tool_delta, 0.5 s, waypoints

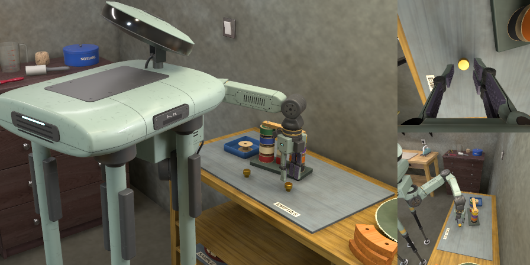R 307 794 1605, 0 100 0, 84 0 55, 38. Base. Camera 866, 0 37 93, 100 0 0

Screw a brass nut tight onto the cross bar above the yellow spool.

R500500538 B500500500
